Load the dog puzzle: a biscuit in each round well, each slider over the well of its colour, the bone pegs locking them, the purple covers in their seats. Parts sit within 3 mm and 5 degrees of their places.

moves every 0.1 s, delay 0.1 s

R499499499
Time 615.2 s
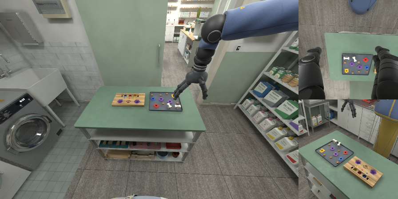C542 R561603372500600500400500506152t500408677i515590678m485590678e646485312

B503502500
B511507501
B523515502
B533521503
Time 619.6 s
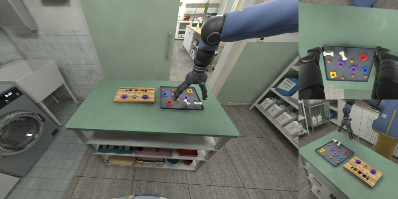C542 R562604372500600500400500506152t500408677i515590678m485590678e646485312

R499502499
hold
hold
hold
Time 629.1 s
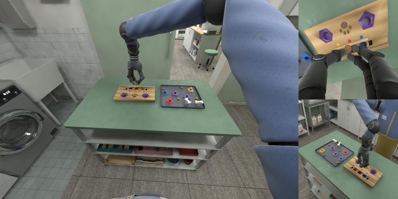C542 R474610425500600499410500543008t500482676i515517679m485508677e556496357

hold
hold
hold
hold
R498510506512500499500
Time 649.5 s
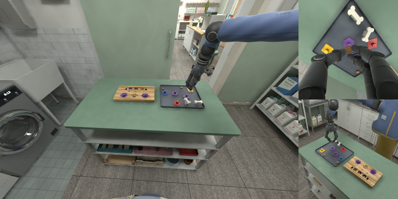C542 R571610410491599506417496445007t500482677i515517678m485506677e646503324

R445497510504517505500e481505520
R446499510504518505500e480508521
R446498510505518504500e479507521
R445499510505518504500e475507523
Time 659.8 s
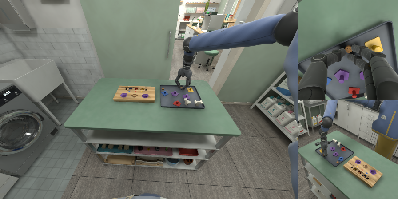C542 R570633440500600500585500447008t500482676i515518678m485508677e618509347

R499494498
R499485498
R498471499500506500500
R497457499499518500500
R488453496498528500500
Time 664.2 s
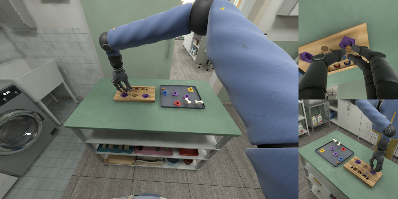C542 R450621411501599516410494544008t500483676i515519678m485508677e547505361

R500512499
hold
hold
hold
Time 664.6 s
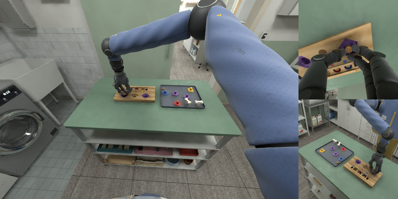C542 R451625411501599516410494544008t500483676i515519678m485508677e547507361

hold
Rt500502499m500499500
Rt500501500i500499500
Rt500499500i500501500m500501500
Rt500498500i500502500m500503500
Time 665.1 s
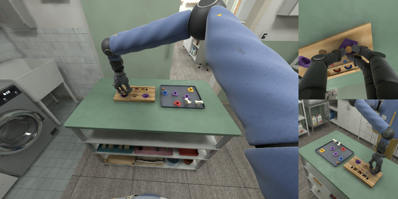C542 R451625411501599516410494544008t500482676i515519678m485507677e547507362

Rt500496500i500503500m500505500
Ri500503500
Ri500501500m500504500
Ri500498500
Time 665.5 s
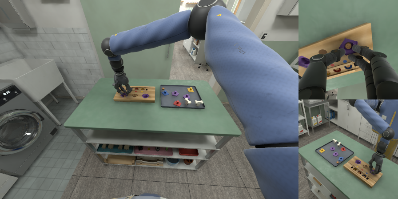C542 R451625411501599516410494544015t500479676i515522678m485511677e547507362

Rt500499500
hold
Rt500499500
R499494499
R500487499t500499500
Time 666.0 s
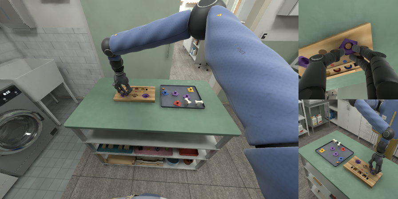C542 R451625411501599516410494544016t500478676i515520678m485513677e547507361

R505473501499500499500t500500501m500506501e500483494
R512464503499500498500e498465486
R526466508498500497500i500501500m500506501e507465486
R541477512498499497500e520478491
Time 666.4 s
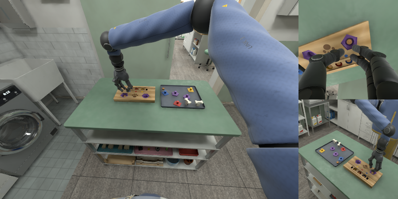C542 R454614412502599515410495544019t500478677i515520678m485518678e549495357

R551489516497499497500
R553496517497499497500
R553499517498499496500
R552499516498499496500e523498498
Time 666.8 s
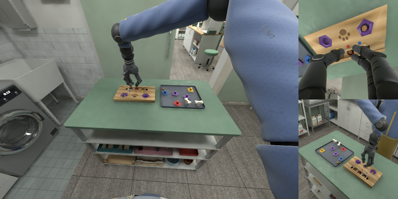C542 R475610419506599511410501543020t500478677i515521678m485520678e561493356

R552499515498499496500e521497497
R552498516498499496500e520499498
R553498517498500496500e519500499
R553499517498500496500e517501499
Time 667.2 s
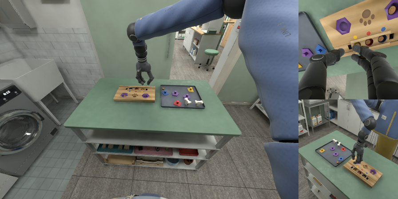C542 R497610426511599508409506541020t500478677i515521678m485520678e571491354

R553499516498499496500e517501498
R551499515498499496500
R551499516498499496500
R550504516498499496500
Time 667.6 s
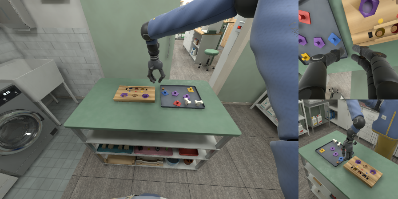C542 R520610433515599505409512540020t500478677i515521678m485520678e579491353

R543516513499499496500e508511504
R533527510499500497500
R518529505
R506523502
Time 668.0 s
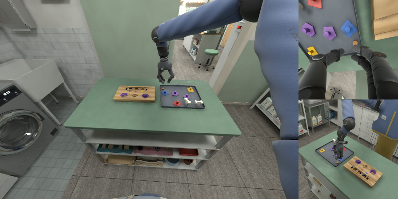C542 R536618438519598502409517539020t500478677i515521678m485520678e583496354

R499512499501499499500
R499502498
hold
hold
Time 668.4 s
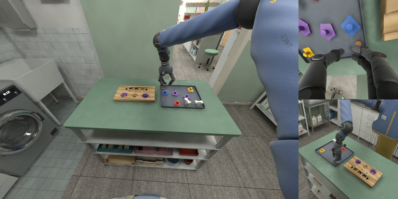C542 R537623438520598503409517538020t500478677i515521678m485520678e584498355

hold
hold
hold
R498498499
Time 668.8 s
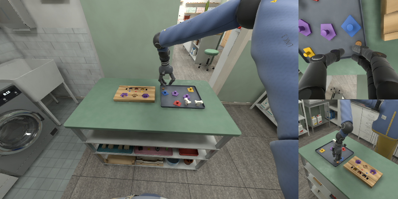C542 R537623438520598503409517538020t500478677i515521678m485520678e583498355

hold
hold
hold
R491501502t500498500i500502500m500502500
R485504504
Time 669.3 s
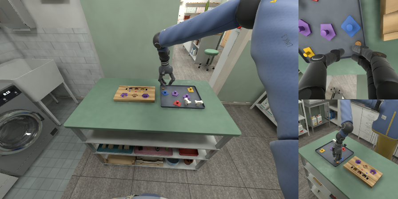C542 R536623439520598503409517538021t500478677i515521678m485521678e582498356

R486508503
R493510501
R498509500
R500507499e497506503
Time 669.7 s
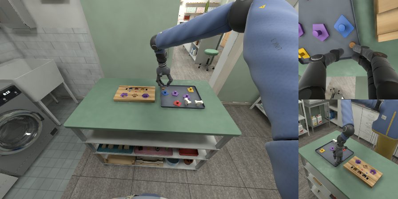C542 R533627440520598503409517538024t500476677i515523678m485522678e579501357

hold
hold
R498499499
hold
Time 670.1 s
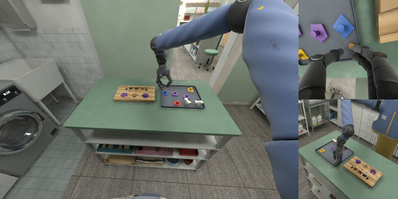C542 R533628440520598503409517538024t500476677i515522678m485522678e579501358

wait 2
R504499497
R508500496
R511500495
R510499495
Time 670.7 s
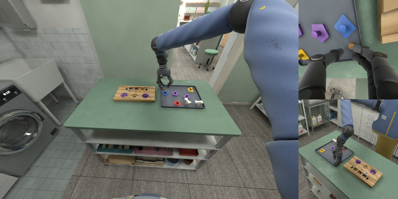C542 R535629439520598503409517538024t500476677i515522678m485522678e582501357

R506495496
R501492498499501501500
R499491499498502510500
R500493500498502517500
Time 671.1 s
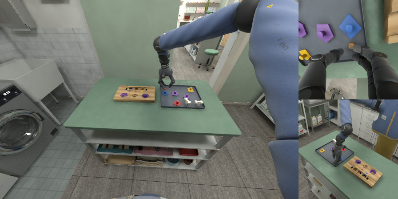C542 R537627438518598502409516539024t500476677i515522678m485522678e587501356

R502496499498502515500
R498498498499501509500
hold
hold
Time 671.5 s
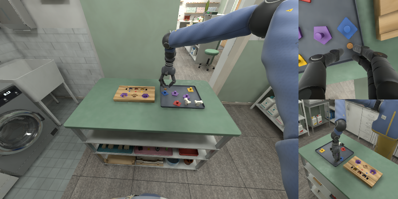C542 R536626438500600500409500541024t500476677i515522678m485522678e598504354

hold
hold
R500500499
hold
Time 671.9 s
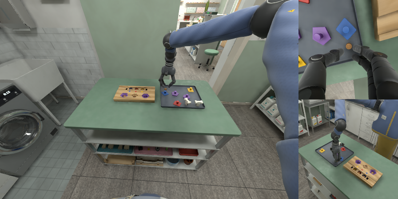C542 R536626438500600500409500541024t500476677i515522678m485522678e598504354

hold
hold
R498506498e497505503
R498513498e497509505
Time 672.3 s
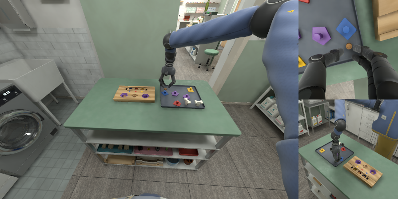C542 R536627438500600500409500541024t500476677i515522678m485522678e598504354

R498515498e498511505
R499510499
R499504499
R499500499
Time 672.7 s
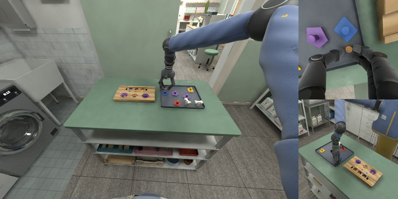C542 R536632437500600500409500541023t500476677i515522678m485522678e598507355

hold
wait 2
Rt500505500i500495500m500495500
hold
Rt500506500i500495500m500495500
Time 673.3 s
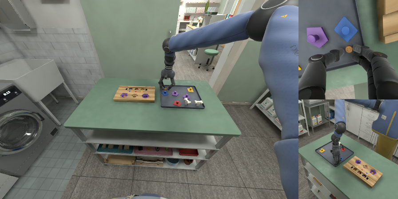C542 R536632438501600500409501541020t500478677i515520678m485520678e598507355

Rt500505500i500495500m500495500
R498500499t500501500i500499500m500495500
Rm500495500
Rm500494500
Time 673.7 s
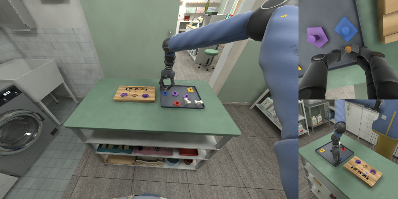C542 R536632438501600500409501541013t500481677i515518679m485514678e597507355

Rm500494500
Rm500498500
Rt500504499i500497499m500499499
Rt500506498i500495498m500499498
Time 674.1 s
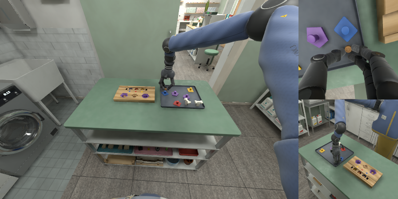C542 R536632438501600500409501541011t500480677i515518678m485509678e597507355

hold
Rm500498499
Ri500495499m500499500
hold
hold
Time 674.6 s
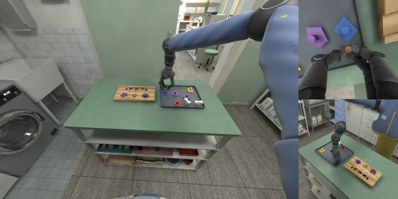C542 R536632438500600500409500541008t500482676i515517678m485507677e598507355

R499491499
R499480499
R498464498501500500500
R495454495502501500500e501477490
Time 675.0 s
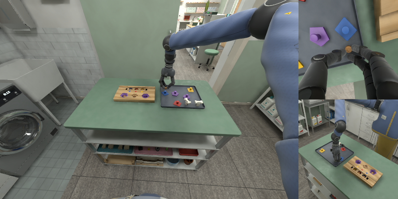C542 R536625437500600501409500541008t500482676i515518679m485507677e598503353

R485454488503501500500e499475489
R473462481504501500500e496478491
R461477474504501500500
R456490470503501500500
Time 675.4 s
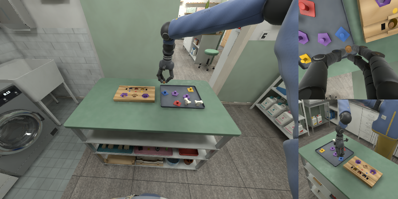C542 R526610431500600506409497542008t500482676i515518679m485507677e598493349

R454498469503501500500
R454500468503501500500e484497504
R454500467503501500500e481496504
R454500468503501500500e479498505
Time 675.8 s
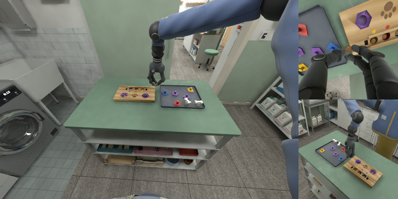C542 R507610418501599511410496543008t500482676i515518679m485507677e592491349

R457509471503501500500i500494498e479505508
R463517475503501500500
R477521484
R490518492
